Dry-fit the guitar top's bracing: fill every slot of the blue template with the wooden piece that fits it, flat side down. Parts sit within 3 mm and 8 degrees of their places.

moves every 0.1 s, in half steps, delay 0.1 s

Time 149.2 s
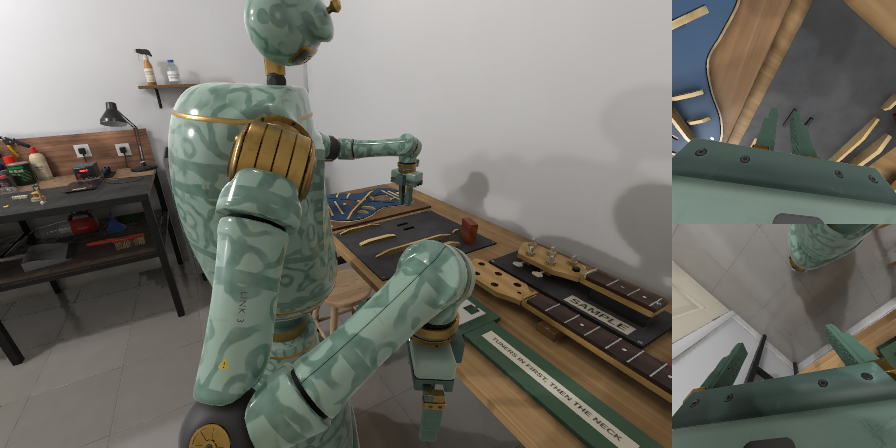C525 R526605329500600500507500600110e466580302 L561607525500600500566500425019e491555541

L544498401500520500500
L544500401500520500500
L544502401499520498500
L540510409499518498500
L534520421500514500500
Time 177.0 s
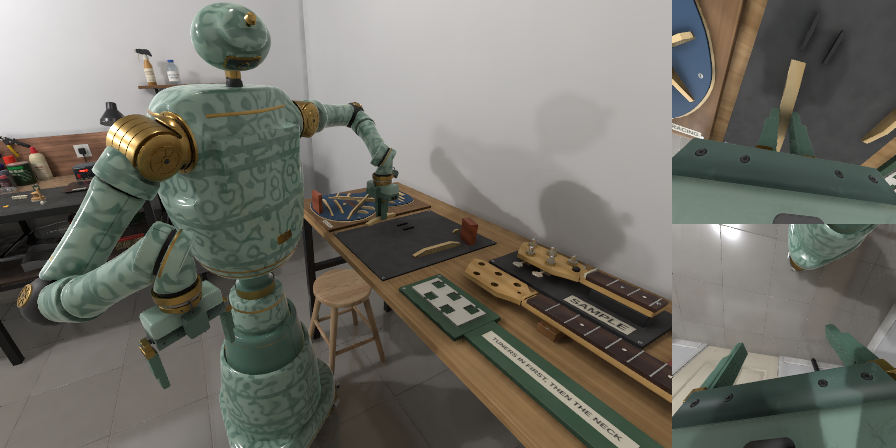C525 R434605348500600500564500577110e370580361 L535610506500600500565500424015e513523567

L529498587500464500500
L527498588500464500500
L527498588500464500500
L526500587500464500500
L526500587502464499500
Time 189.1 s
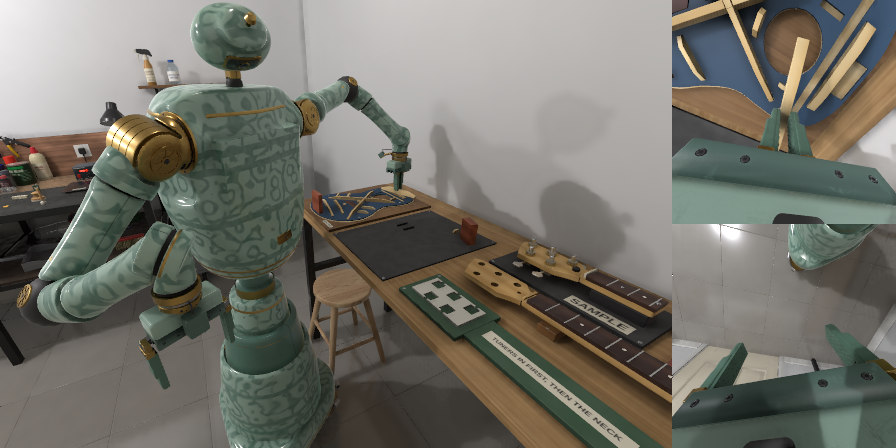C525 R434605348500600500564500577110e370580361 L561607575500600499578501563012e507505569

L489512573503528500500
L492518555503522500500
L496520537501514502500
L497518518500506500500
L499512506
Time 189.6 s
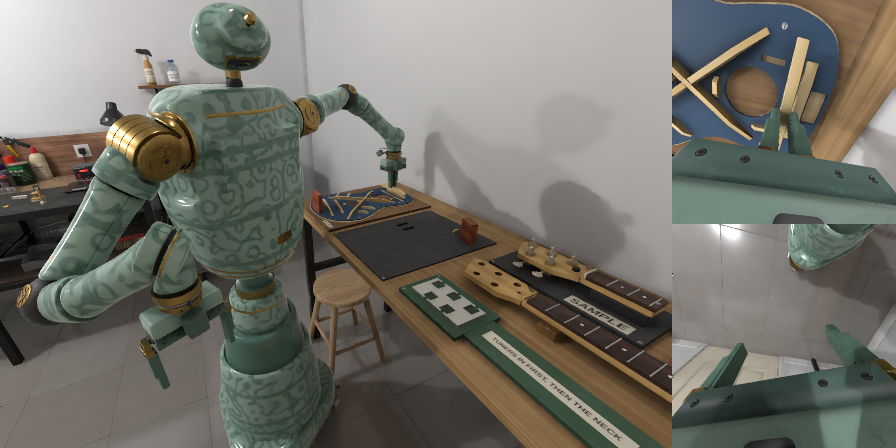C525 R434605348500600500564500577110e370580361 L559610593500600500590500544012e506512570

hold
hold
hold
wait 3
L499506498
L500512497
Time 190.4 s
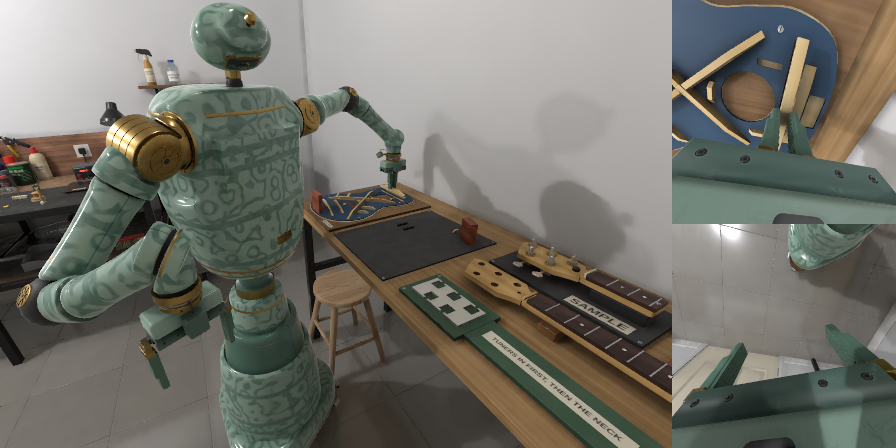C525 R434605348500600500564500577110e370580361 L559612594500600500590500543012e507513570

L500516497
L500518497
L500516500
L500512500502500499500
L500510500
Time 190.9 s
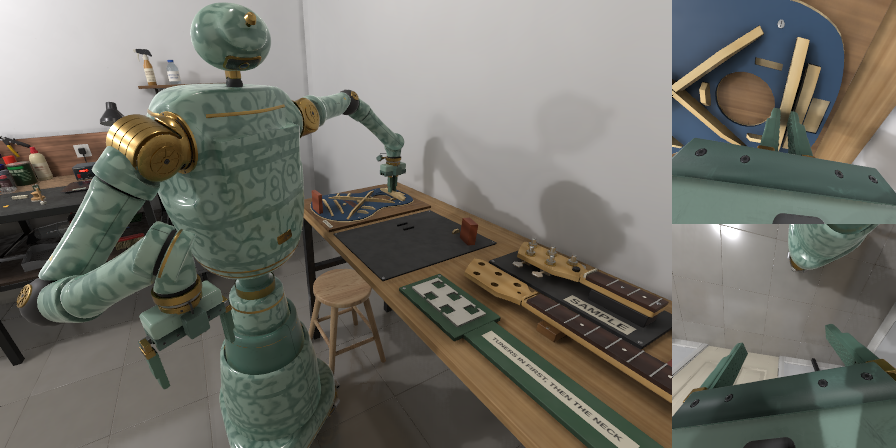C525 R434605348500600500564500577110e370580361 L559616594500600500590500543012e508516570

hold
L500502500
L500502500
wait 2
L500502500500500500510
L500502500500500500506
hold
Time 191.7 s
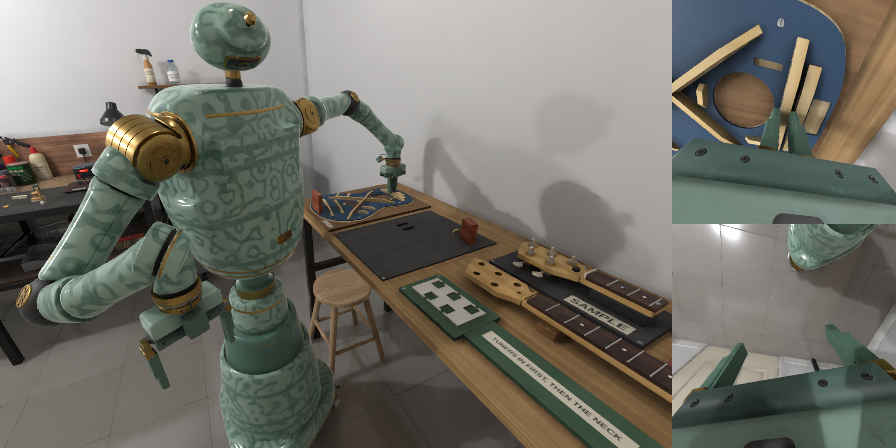C525 R434605348500600500564500577110e370580361 L559617594501600500590499543012e508517570

hold
L500488500
L499468498
L504446492498500501500
L508430478498502501500
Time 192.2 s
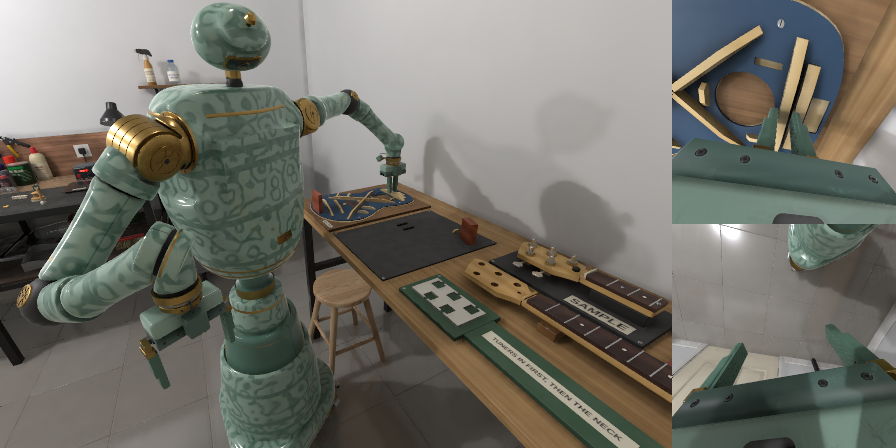C525 R434605348500600500564500577110e370580361 L559615594501600500590499543018e507515570

L518430458500504500500
L528442432500506500500
L535464413500508500519
L538484403498510501500
L541496401498510501500
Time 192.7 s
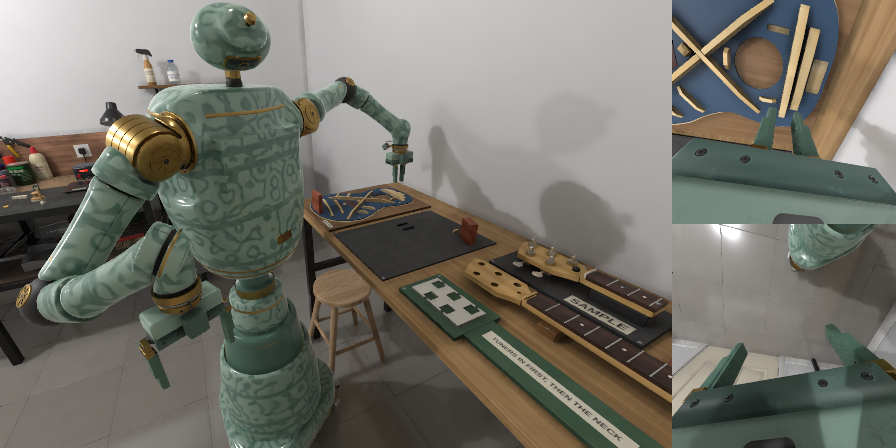C525 R434605348500600500564500577110e370580361 L565600580500600500592499540037e505505570

L541500401500510500500
L540500399500510500500
L540500399500510500500
L541500398499510498500
L541500401499508498500
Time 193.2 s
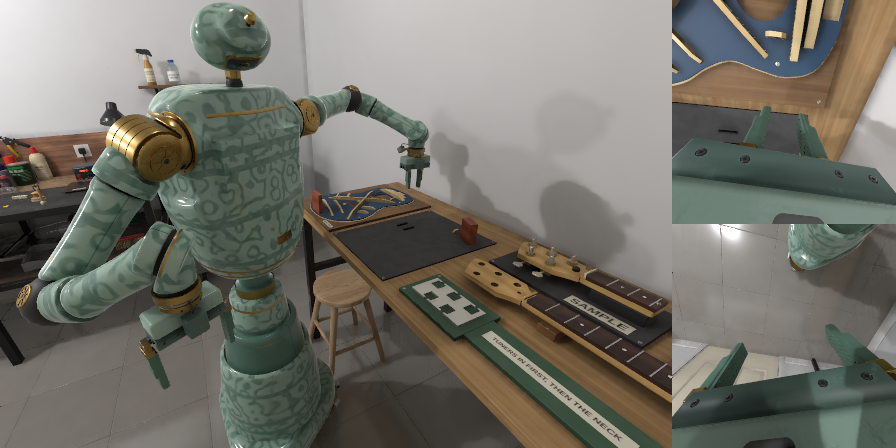C525 R434605348500600500564500577110e370580361 L575600554500600501595500531037e511515568

L542498402499508498500
L542500402500510500500
L543500399500510500500
L541500398502510499500
L540498399502510499500
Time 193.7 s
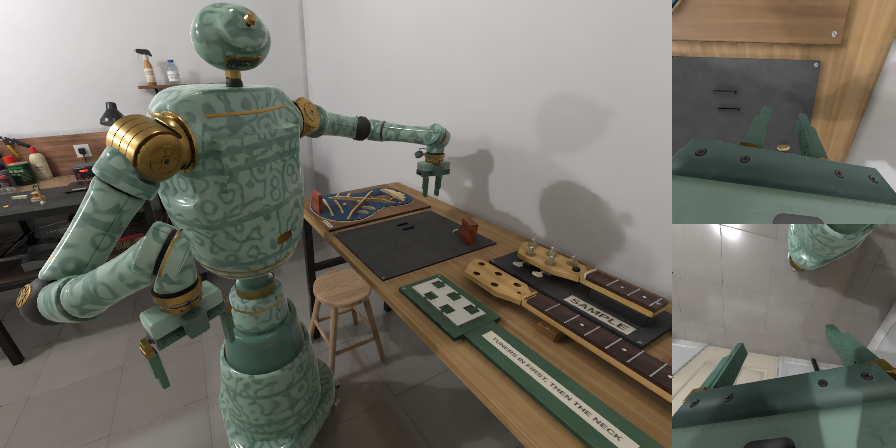C525 R434605348500600500564500577110e370580361 L586600528500600500597501523037e520541558

L540498399500510500500
L541498401499510498500
L539498402500510497500
L538500406502508499500
L535500413500508500500
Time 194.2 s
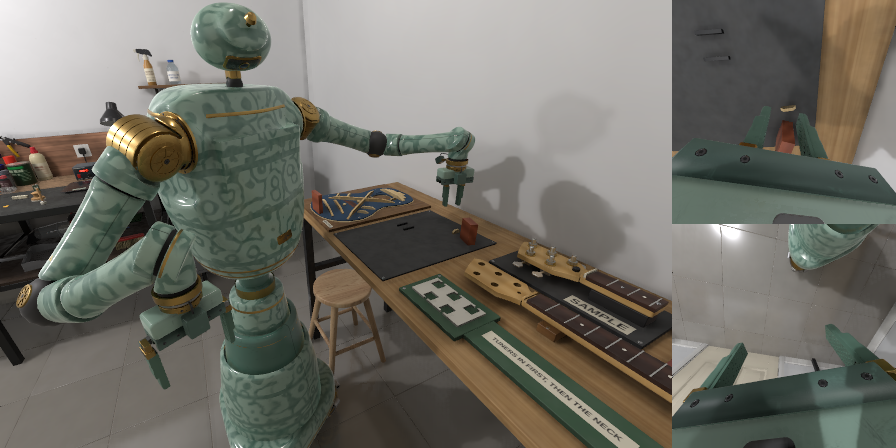C525 R434605348500600500564500577110e370580361 L597600502500600500599500515037e533551536

L530502425499508498500
L522504441499506498500
L514508460
L510508477
L505508491
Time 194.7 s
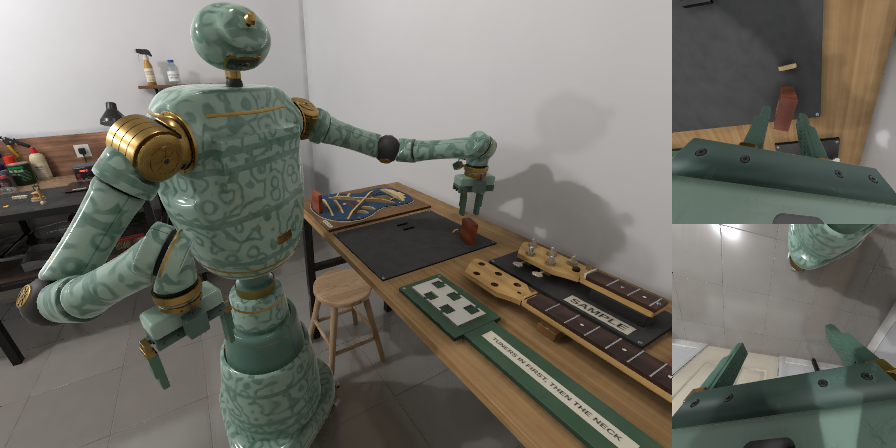C525 R434605348500600500564500577110e370580361 L604601484500600500600500509037e540551517

hold
L500500500500502500500
hold
hold
hold
